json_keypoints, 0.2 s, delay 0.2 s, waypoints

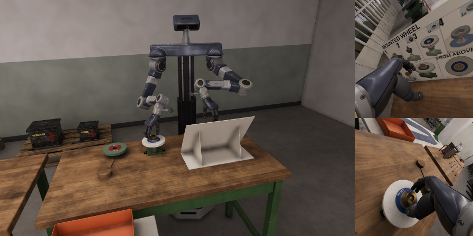R 479 -217 123, 0 -1 -100, 75 -66 0, 54, tips 15 12 124, 24 81 126, 6 81 125, -10 41 63, -21 39 57. L 403 151 202, 0 0 -100, -76 -65 0, 66, tips 15 -6 124, 24 -87 125, 6 -87 125, -9 -40 66, -21 -39 59. Base. Camera 1797 12 782, -92 -5 -38, -4 100 -3
{"right": {"points": [479.0, -216.2, 242.6, 450.9, -192.3, 122.5, 506.7, -241.5, 122.7], "thumb": [14.5, 11.9, 124.0], "index": [23.7, 81.3, 125.6], "middle": [6.4, 81.3, 124.9], "ring": [-10.0, 40.8, 63.3], "little": [-21.4, 38.7, 56.5]}, "left": {"points": [403.6, 151.0, 321.5, 370.8, 123.6, 201.5, 436.0, 179.1, 201.6], "thumb": [14.6, -6.5, 124.4], "index": [23.6, -87.3, 125.2], "middle": [6.2, -86.9, 125.3], "ring": [-9.4, -40.0, 65.7], "little": [-21.2, -38.9, 59.2]}, "base": [0.0, 0.0, 0.000]}

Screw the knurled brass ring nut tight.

{"right": {"points": [479.2, -215.6, 272.8, 451.8, -191.1, 152.7, 507.4, -239.9, 152.8], "thumb": [14.1, 11.0, 124.0], "index": [24.1, 81.7, 125.5], "middle": [6.5, 81.4, 124.9], "ring": [-10.0, 40.4, 65.8], "little": [-21.3, 38.3, 59.1]}, "left": {"points": [404.5, 151.4, 321.5, 371.0, 123.0, 201.9, 436.6, 178.4, 201.1], "thumb": [14.7, -6.3, 124.4], "index": [23.6, -87.5, 125.2], "middle": [6.2, -87.1, 125.3], "ring": [-9.4, -40.2, 65.8], "little": [-20.8, -38.9, 58.6]}, "base": [0.5, -0.6, 0.001]}
